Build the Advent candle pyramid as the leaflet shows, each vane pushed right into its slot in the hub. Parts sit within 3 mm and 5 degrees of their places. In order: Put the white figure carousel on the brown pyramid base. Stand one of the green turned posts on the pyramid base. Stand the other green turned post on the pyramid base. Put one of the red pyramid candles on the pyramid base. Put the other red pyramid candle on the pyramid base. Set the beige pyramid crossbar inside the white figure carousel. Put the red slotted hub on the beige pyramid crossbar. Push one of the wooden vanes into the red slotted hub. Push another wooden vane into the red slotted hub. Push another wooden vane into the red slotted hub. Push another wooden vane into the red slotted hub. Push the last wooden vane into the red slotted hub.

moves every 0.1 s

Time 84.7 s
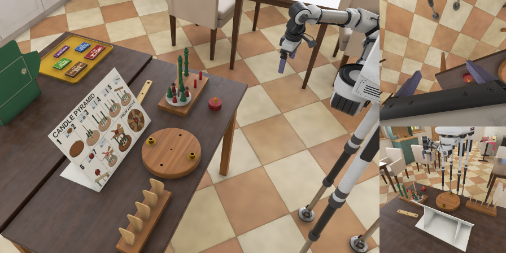C547 R602717539500600501445500416110e690680549

hold
B504501502
B514503506
B529507513
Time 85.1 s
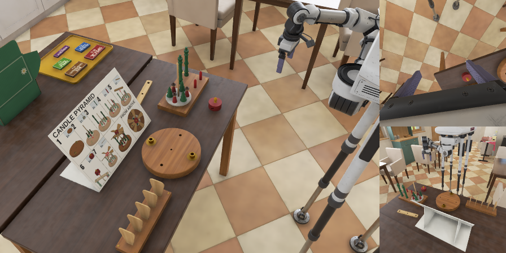C547 R599716539500600501446500416110e687680550

B543510519
B553513524
B559515526
B562516527
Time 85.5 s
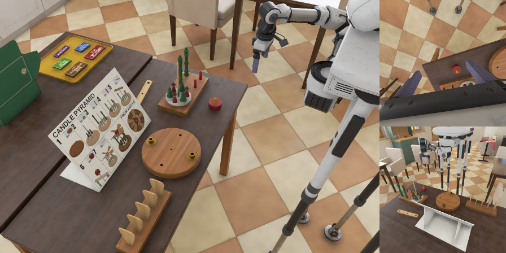C547 R571717539500600501452500412110e661680556

B561515527
B556514525
B547511521
B535508516
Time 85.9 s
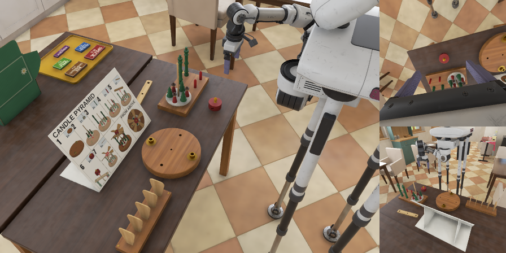C547 R543717538500600501458501409110e630680560

B520505510
hold
hold
hold
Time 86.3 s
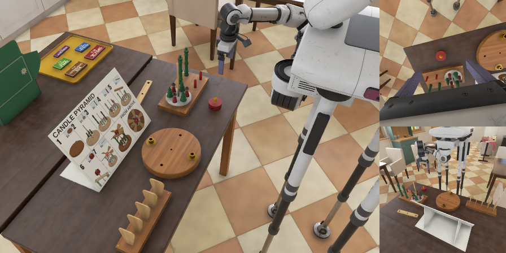C547 R539717537500600501459501409110e623680561

hold
hold
hold
hold
R494500502500502500460
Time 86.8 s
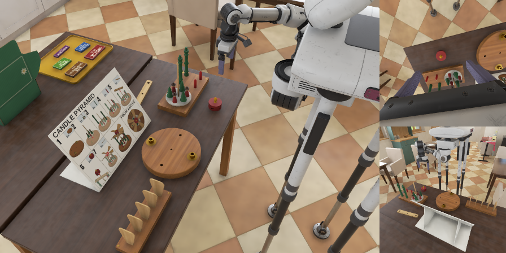C547 R539717537500600501459500409110e624680561

R487499505499505500460
R477499510499509500460
R469499513498513501500
R464499515499517501460
